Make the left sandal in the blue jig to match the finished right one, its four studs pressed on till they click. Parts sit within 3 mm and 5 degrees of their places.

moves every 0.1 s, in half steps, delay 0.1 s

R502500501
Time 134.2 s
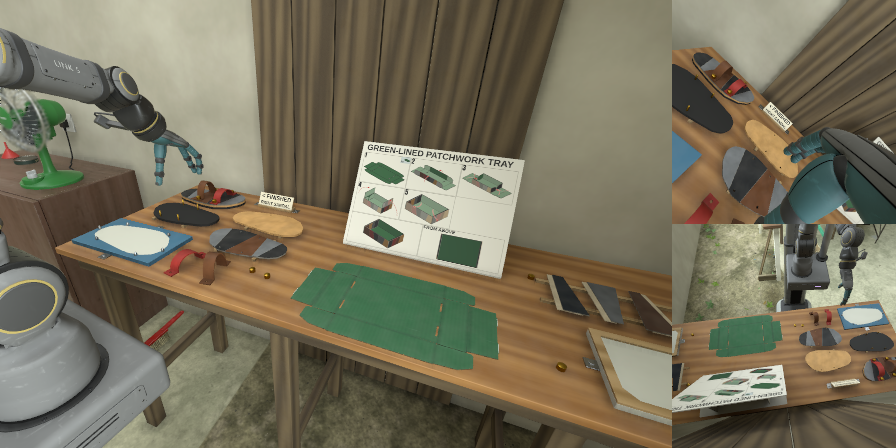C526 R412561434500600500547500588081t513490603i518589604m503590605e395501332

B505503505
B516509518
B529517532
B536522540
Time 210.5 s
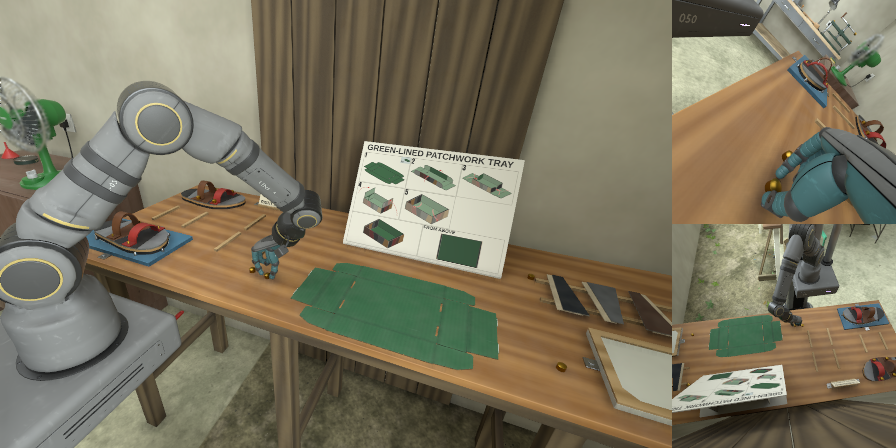C526 R462616418500600500412500547008t512526605i513555606m505537562e437519375

R502502501t501506498i501494498
Rt501510497i502490497m500500498
Rt501513496i502488496m500500497
hold
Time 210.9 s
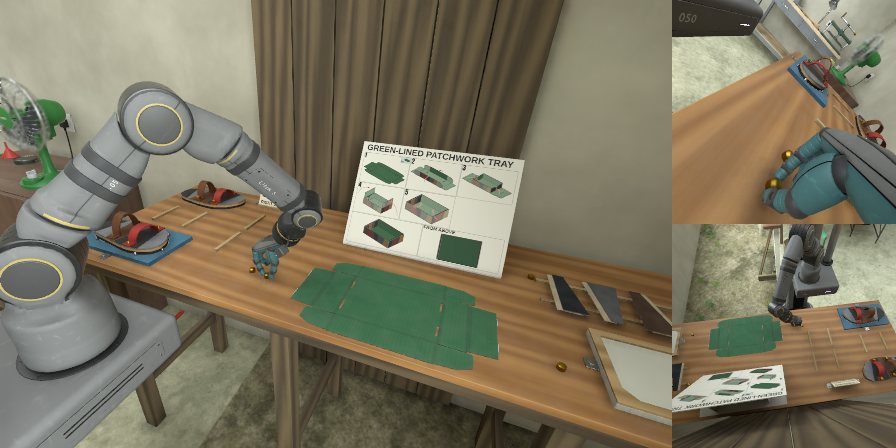C526 R462616418500600500412500547003t513529604i513552605m505537561e437519375

Ri502488496m500500497
Rm500500497
hold
R500498500
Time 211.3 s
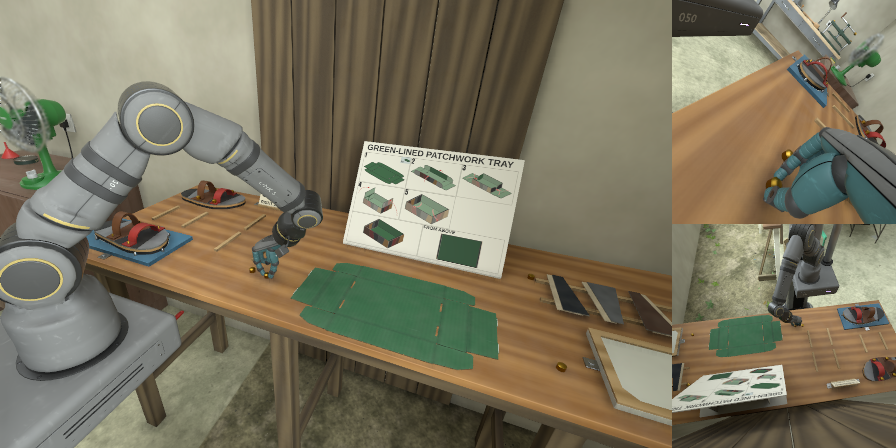C526 R462616418500600500412500547002t513529604i513552605m506537558e437520375

R500490500m500500497
R500474500
R493446502
R483418506t501508498i501492498m500500498
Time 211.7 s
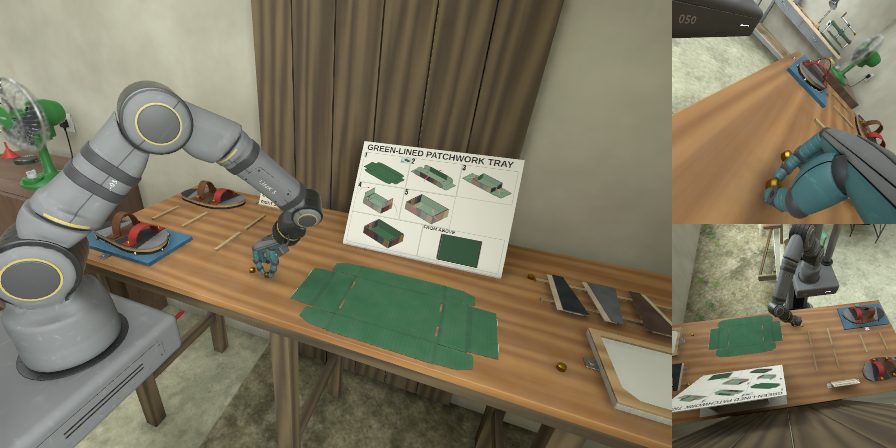C526 R462614418500600499412501547002t513529604i514552605m506537555e435518374

R459398512t501504499i500495499m500501499
R433390519500498500500
R399404530i500494498m500500501
R372426537499496502500t501505498
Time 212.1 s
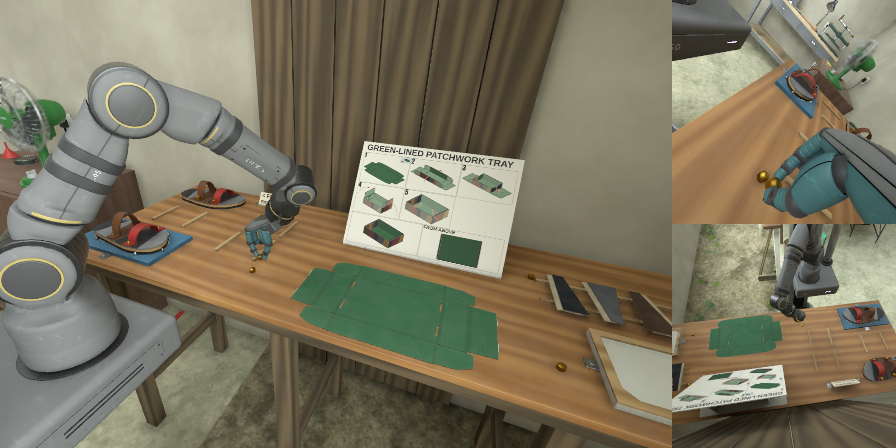C526 R457601419501600500412501547003t513529605i513552606m506537553e428512371

R351454544499494502500t500506498i501493498
R339476546t500508497i501492497
R332492547501494503500t501510497i502491497m500501499
R330498549i502490497
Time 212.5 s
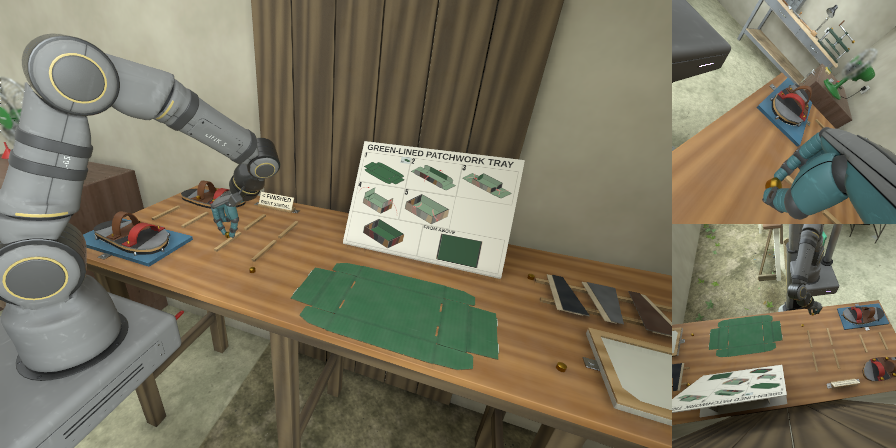C526 R433591426501600499411501545003t513529604i513551605m506537554e412504367

R330500549499496502500t501511497i502489497
R330500549500496500500t501512496m500500499
R330500547500494500500i501488496
R330500549
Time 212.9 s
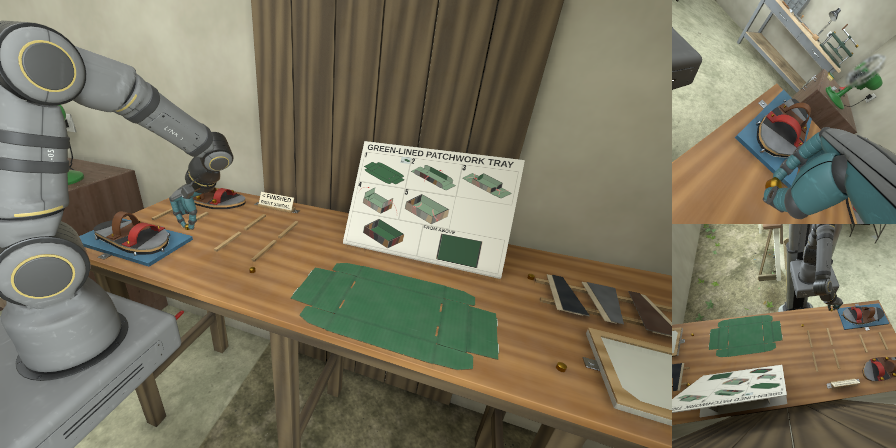C526 R407591434501600499409501542003t513529604i514551605m506538553e404502366

R330500549501494503500
R331498549
R334498548501496503500
R341500546502496501500
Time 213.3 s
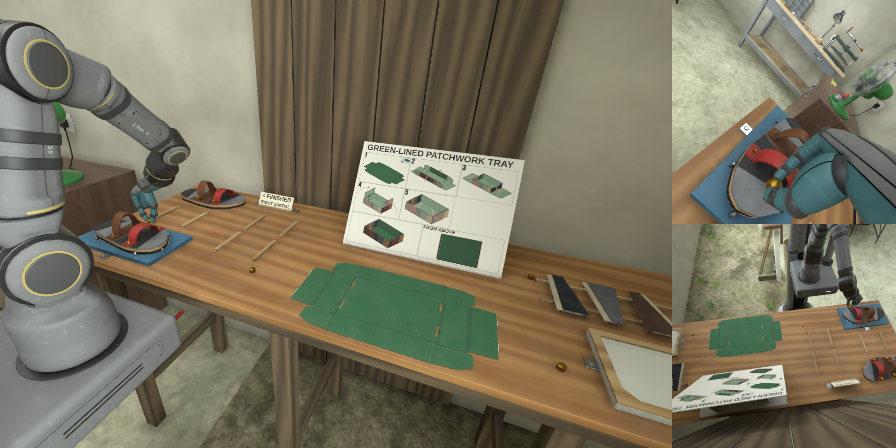C526 R383592440501600499408501540003t513529604i513551605m506538553e402502367

R360508541502496501500
R384520535
R418542524501498503500
R449560517
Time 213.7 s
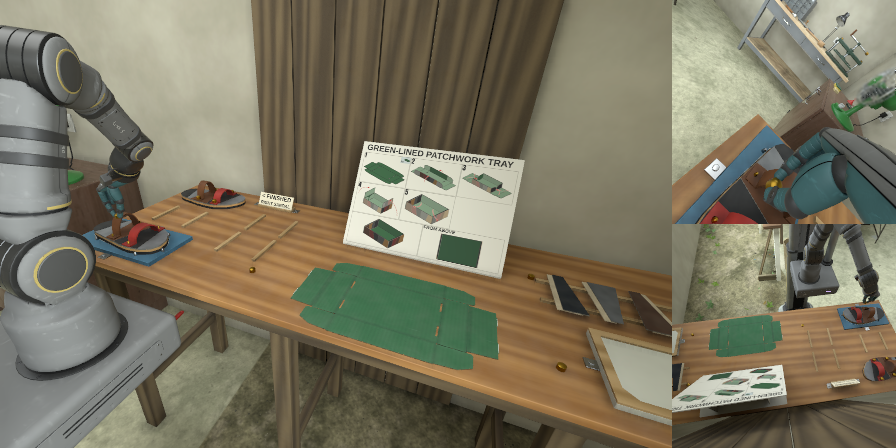C526 R359593447501600499408501538003t513529604i513551605m506538553e401505377

R473562509
R490552505
R497532501t500507498i501492497
Rt500504499i501495498
